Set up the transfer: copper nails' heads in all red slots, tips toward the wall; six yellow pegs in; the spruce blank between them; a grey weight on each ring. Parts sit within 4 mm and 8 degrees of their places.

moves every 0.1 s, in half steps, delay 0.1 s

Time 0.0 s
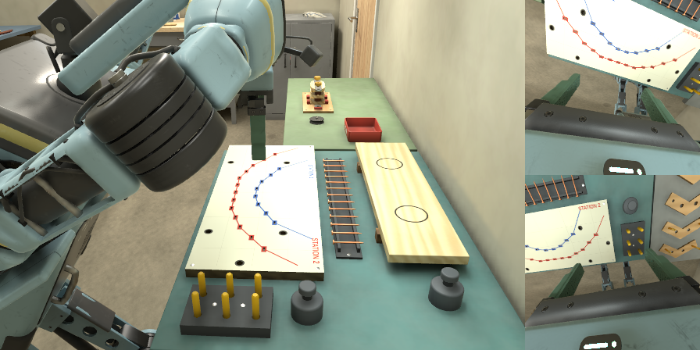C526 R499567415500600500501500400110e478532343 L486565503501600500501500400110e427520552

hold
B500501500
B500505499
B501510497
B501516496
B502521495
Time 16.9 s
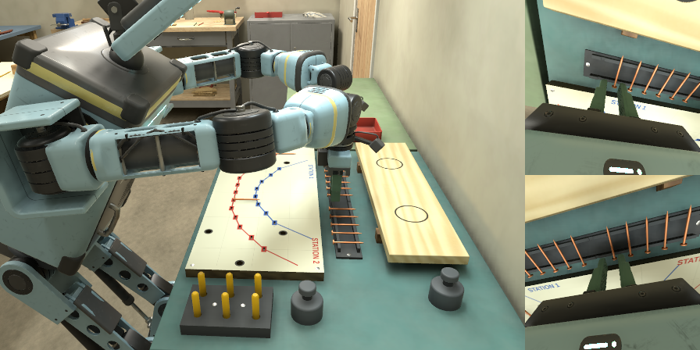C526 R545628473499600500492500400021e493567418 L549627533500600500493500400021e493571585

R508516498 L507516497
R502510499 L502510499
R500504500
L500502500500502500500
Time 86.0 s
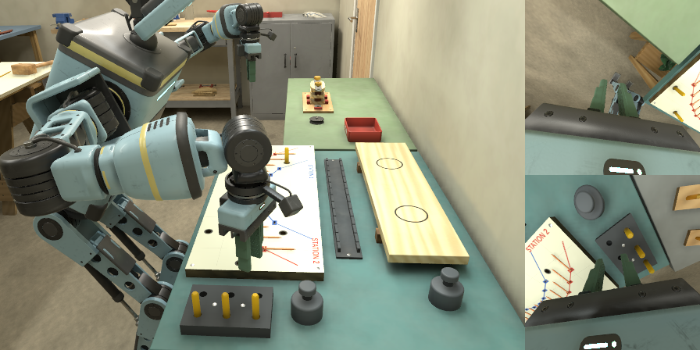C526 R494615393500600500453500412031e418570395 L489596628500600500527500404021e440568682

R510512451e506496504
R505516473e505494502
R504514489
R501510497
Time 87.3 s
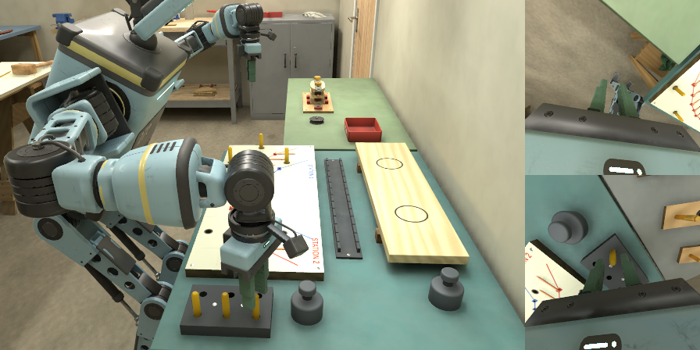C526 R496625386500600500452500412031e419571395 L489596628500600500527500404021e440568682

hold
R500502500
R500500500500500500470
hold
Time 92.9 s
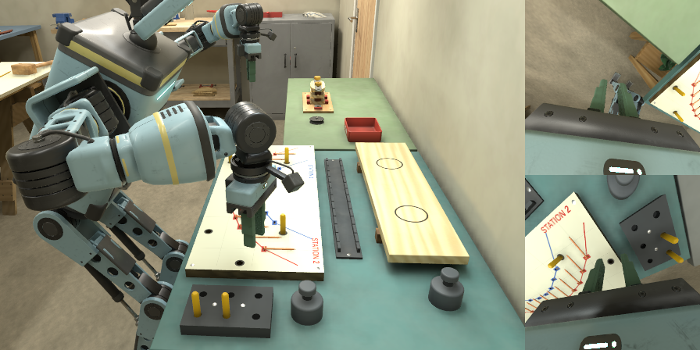C526 R493615410500600500458501409031e417570394 L489596628500600500527500404021e440568682

R464502415500514500500
R468504422500510500500
R470508432498508501500
R480514454
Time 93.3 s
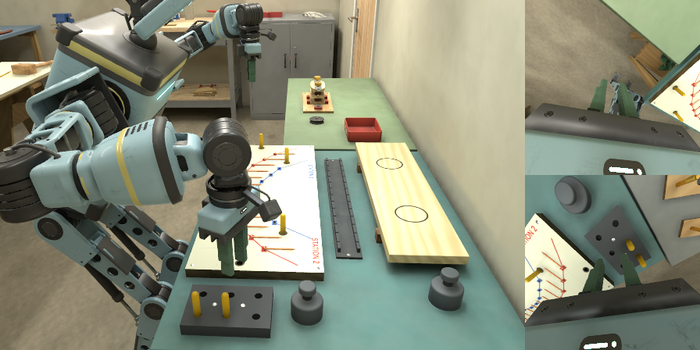C526 R486615392500600501449501414031e409573394 L489596628500600500527500404021e440568682

R488518475
R496514491
R501508497
hold
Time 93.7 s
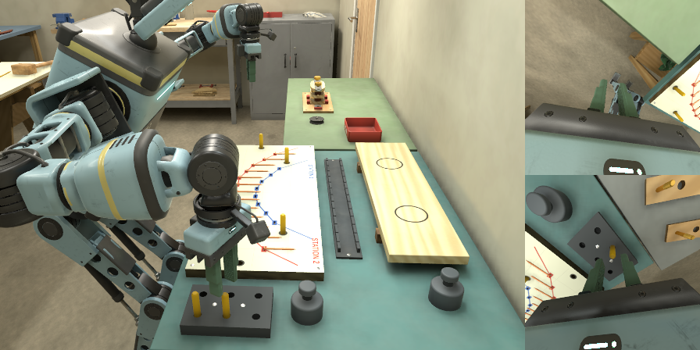C526 R483618387500600500448500414031e407574393 L489596628500600500527500404021e440568682

hold
hold
R498514501
R497530499
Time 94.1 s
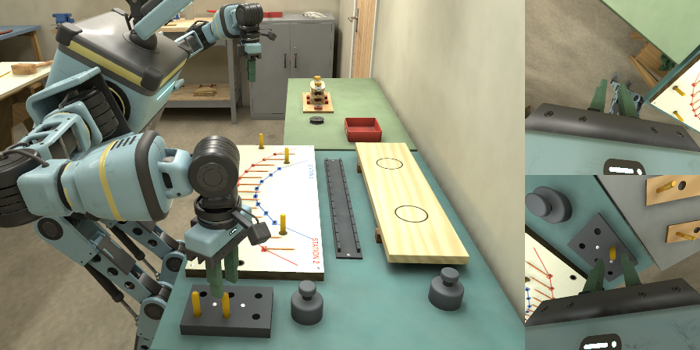C526 R483620387500600500448500414031e407574393 L489596628500600500527500404021e440568682

R499534498
R500530500
R500522500
R500514500
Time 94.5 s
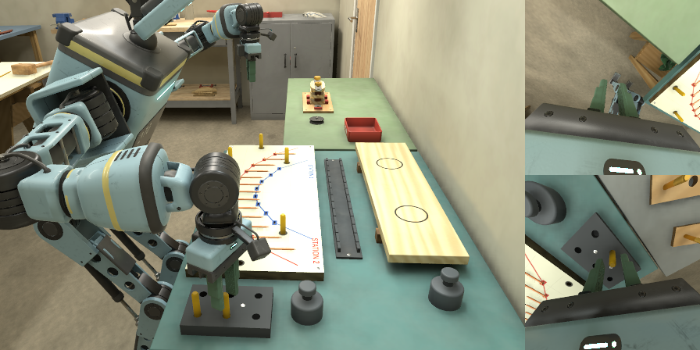C526 R483626387500600500448500414031e407575393 L489596628500600500527500404021e440568682

hold
R500502500
R500500500500502500470
hold
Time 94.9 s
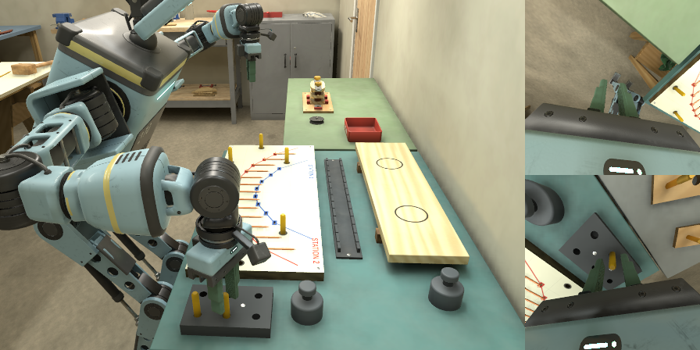C526 R483627387500600500448500415021e407575393 L489596628500600500527500404021e440568682

hold
hold
R500498500
R500486500
R499470503
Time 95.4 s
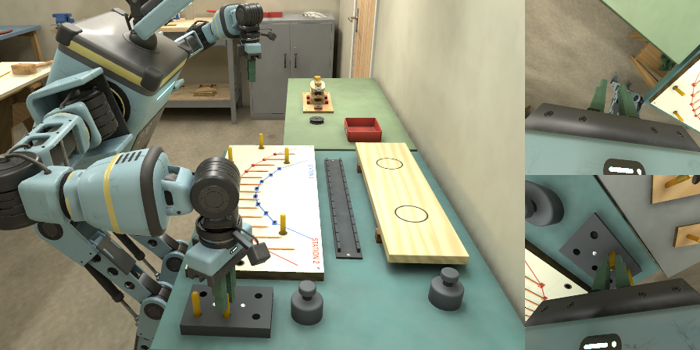C526 R483626387500600500448500415011e407575393 L489596628500600500527500404021e440568682

R497454512500498500500
R494442529500496500500
R487454557500492500500
R482476579500490500500
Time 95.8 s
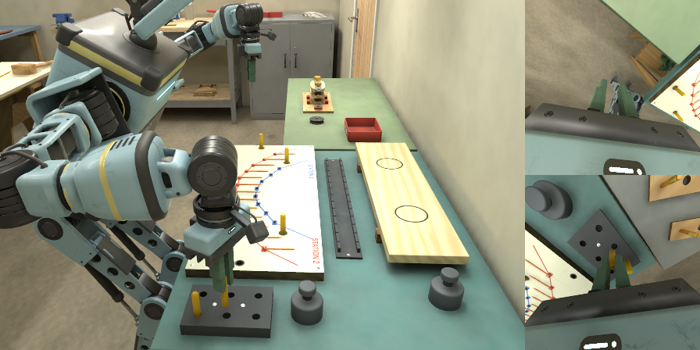C526 R482616392500600499449500414011e406574393 L489596628500600500527500404021e440568682

R478490590503488501500
R477498593503488501500
R478500594501486502500
R478502594501486502500
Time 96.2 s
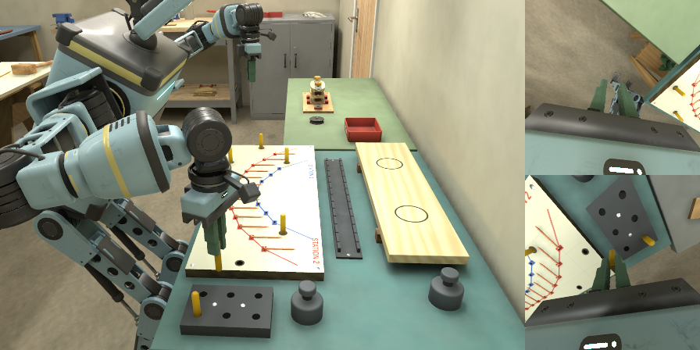C526 R478614411500600499458500409011e405574393 L489596628500600500527500404021e440568682

R478500594502486499500
R478500594502486499500
R477502593501488502500
R479504592501488502500e535482503 Le499500498
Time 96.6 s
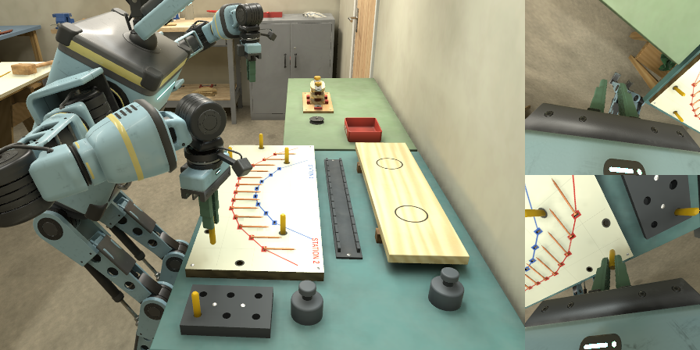C526 R473614432500600499467499405011e409573394 L489596628500600500527500404021e440568682

R482508584503490501500e535480503 Le499500498
R484510569503494501500e532484507
R488518545e524492504 Le496498500
R494520525
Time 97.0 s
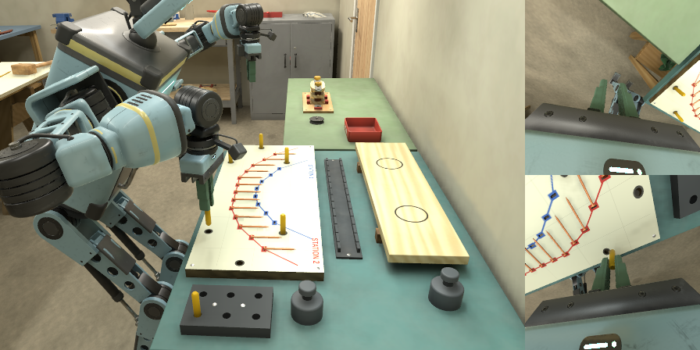C526 R469616449500600500473500404011e416569394 L489596628500600500527500404021e440568682

R498516510
R499510503
R500504500
hold
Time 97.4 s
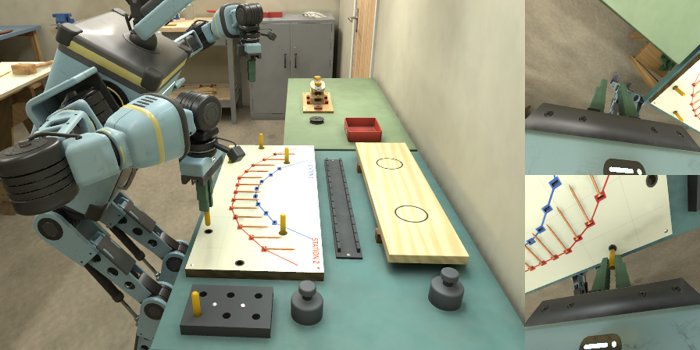C526 R469619451500600500473500404011e417570394 L489596628500600500527500404021e440567682

hold
R499510498
R499520498
R499522498
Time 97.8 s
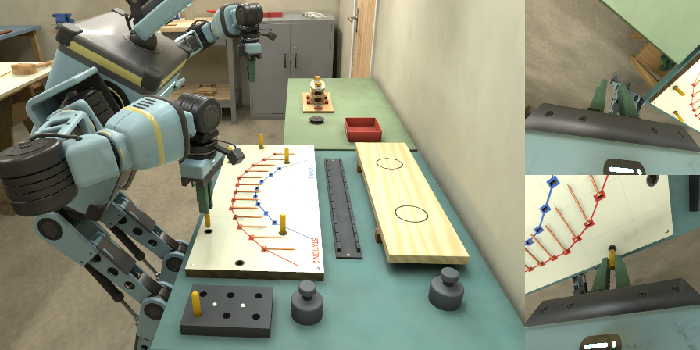C526 R469621450500600500473500404011e416570394 L489596628500600500527500404021e440567682

R500522500
R500522500
R500522500
R500514500
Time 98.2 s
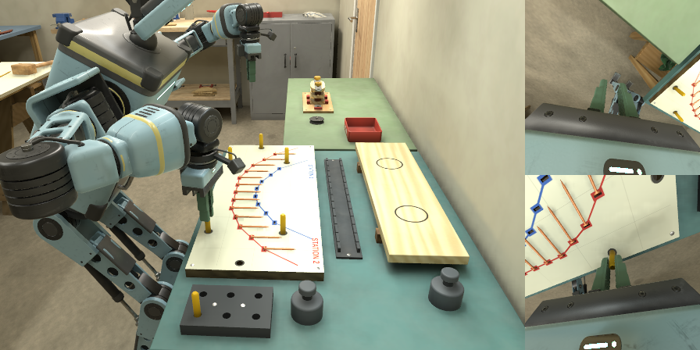C526 R469626450500600500473500404011e416571394 L489596628500600500527500404021e440567682

R500506500499500498520
R500502500
hold
hold
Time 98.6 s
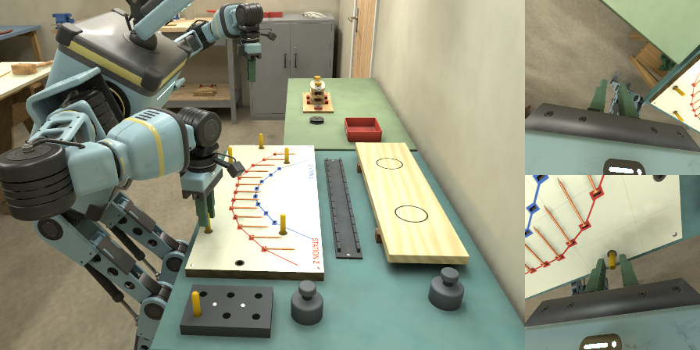C526 R469627450500600500473500404031e416572394 L489596628500600500527500404021e440567682

R500498500
R500486500
R501472497
R501454484500502500500
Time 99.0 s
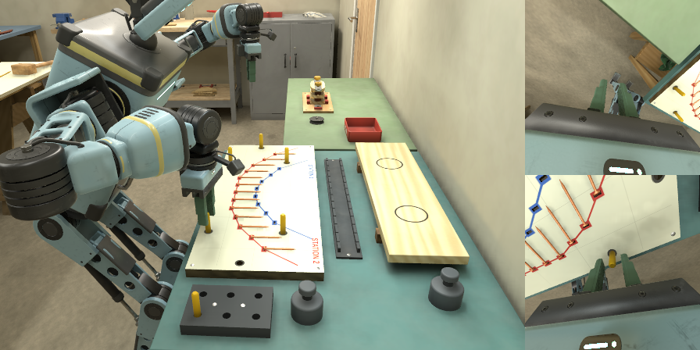C526 R469624450500600500473500404031e416571394 L489596628500600500527500404021e440567682

R502444466500504500500
R502456435500510500500
R504478405501514502500
R506492391500516500500
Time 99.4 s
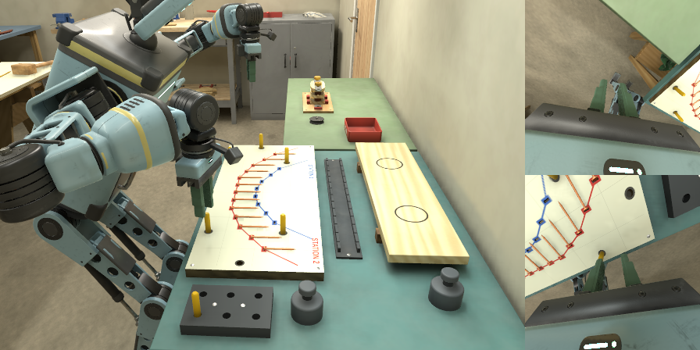C526 R469615437500600501466501406031e406573393 L489596628500600500527500404021e440567682

R505498389498518501500
R504500387498520501500
R505502389498520501500e469516504
R505502389497520499500e480516505
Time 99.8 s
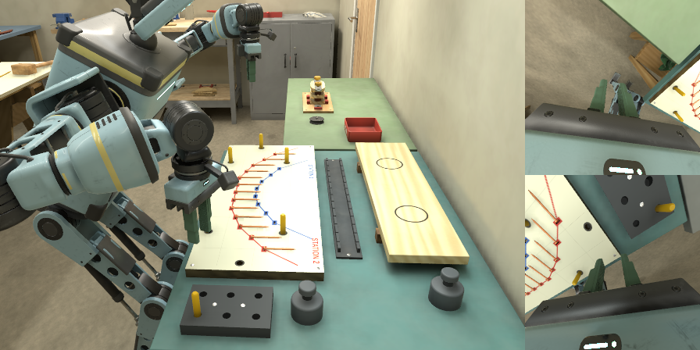C526 R470615412500600501453500412031e397577394 L489596628500600500527500404021e440567682

R505502389497518499500
R506504404500512500500
R504508423498508501500
R503514450497504499500
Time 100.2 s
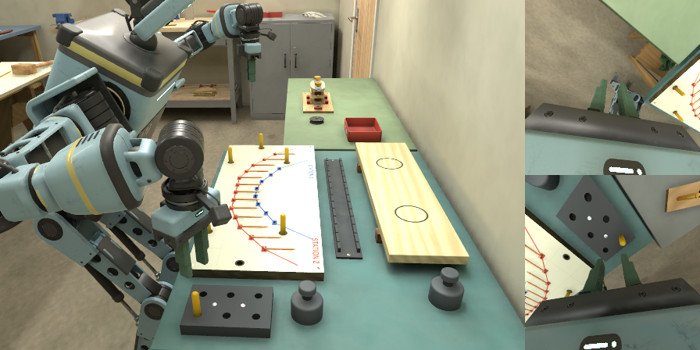C526 R470616392500600501445500417031e396578394 L489596628500600500527500404021e440567682

R504518471
R501514488
R501508497
R500504500
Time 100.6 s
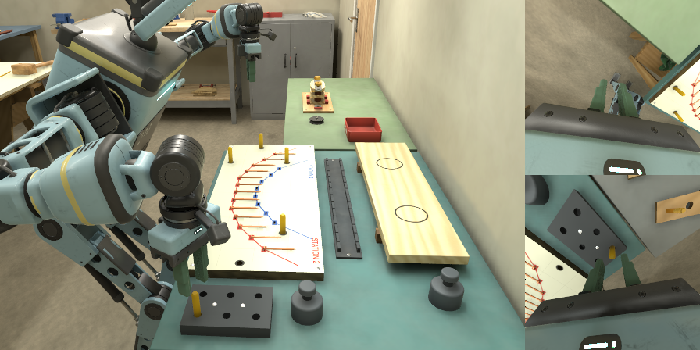C526 R471618388500600500444500417031e395578394 L489596628500600500527500404021e440567682

hold
hold
R501514502
R501528502
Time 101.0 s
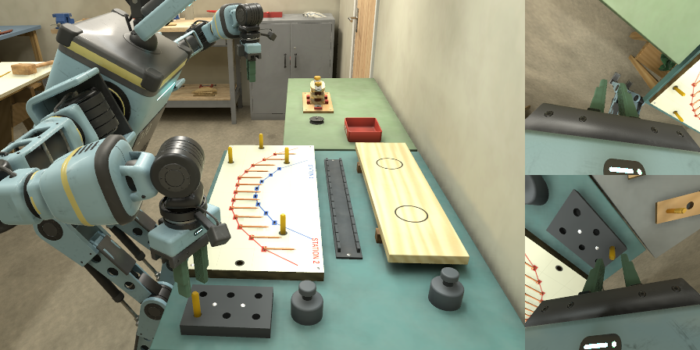C526 R471620388500600500444500417031e395578394 L489596628500600500527500404021e440567682

R500532500
R500530500
R500522500
R500514500
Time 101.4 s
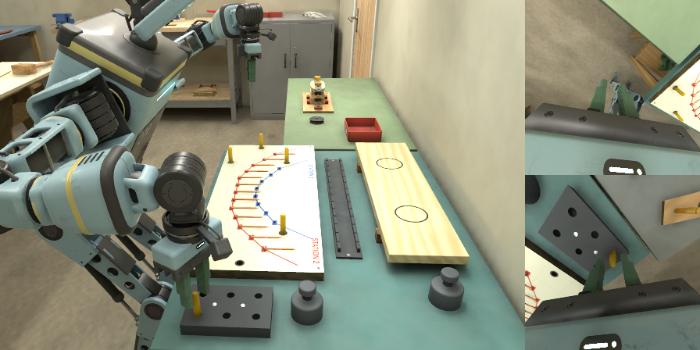C526 R471626388500600500444500417031e394579394 L489596628500600500527500404021e440567682

hold
hold
R500500500500500500470
hold
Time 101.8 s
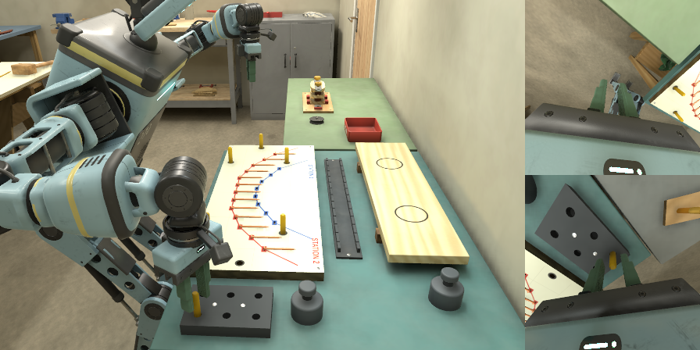C526 R471627388500600500444500417022e394579394 L489596628500600500527500404021e440567682

hold
hold
R500498500
R500486500
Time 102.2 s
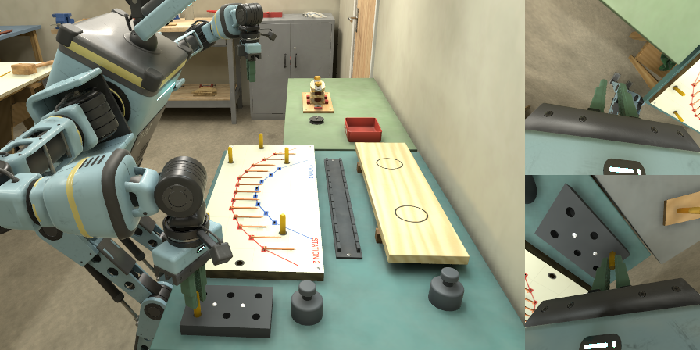C526 R471627388500600500444500417011e394579394 L489596628500600500527500404021e440567682

R501472502
R505454511500498500500
R511444524500496500500
R521456543500492500500
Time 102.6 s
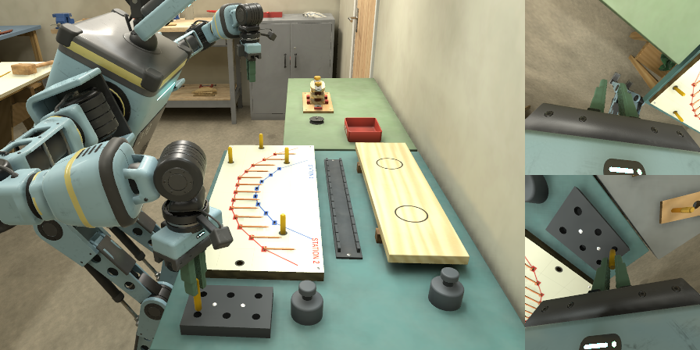C526 R472618390500600500445500416011e396578394 L489596628500600500527500404021e440567682

R528476560501488502500
R532490569501488502500
R533496571500486500500
R533500571500486500500
